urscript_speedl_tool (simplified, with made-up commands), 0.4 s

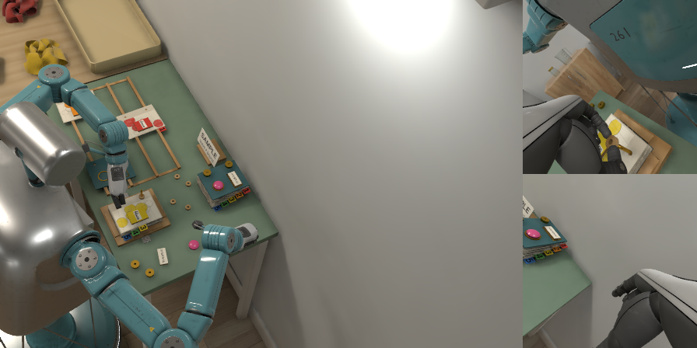R 125 1490 762, 0 100 0, 77 0 64, 72, tips 15 -12 123, 16 106 124, 6 44 74. L -247 1586 951, 0 100 0, -26 0 97, 6, tips 18 -31 106, 18 -61 108, 7 -44 70. Base. Camera 1665, 10 82 56, 99 -12 0

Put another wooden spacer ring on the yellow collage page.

right: speedl(in_tool([0.000, 0.000, 0.000, 0.00, 0.00, 0.00]), a=5)
right: rq_move(65)
right: set_thumb([0.000, 0.000, 0.000])
right: set_index([0.000, 0.000, 0.000])
right: set_middle([0.000, 0.000, 0.000])
left: speedl(in_tool([0.000, 0.000, 0.014, 0.00, 0.00, 0.00]), a=5)
left: rq_move(242)
left: set_thumb([0.000, 0.000, 0.000])
left: set_index([0.000, 0.000, 0.000])
left: set_middle([0.000, 0.000, 0.000])
set_base([0.000, 0.000, 0.000])
